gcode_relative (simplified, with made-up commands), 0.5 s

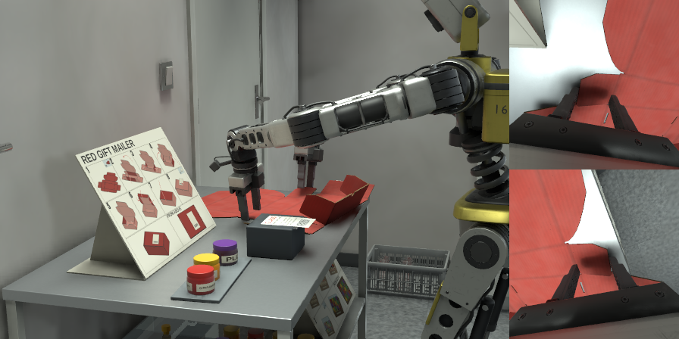R 565 -170 854, 0 21 -98, 0 -98 -21, 56. L 563 176 853, 0 -20 -98, 1 -98 20, 56. Base. Camera -384 1809 1355, 49 -85 -20, -87 -49 -2

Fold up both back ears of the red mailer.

T1 G91 G1 X-0.5 Y57.4 Z36.1 A6.4 B0.0 C-0.2 S54.6
T2 G91 G1 X0.1 Y-56.5 Z36.0 A-6.6 B0.0 C0.0 S55.3
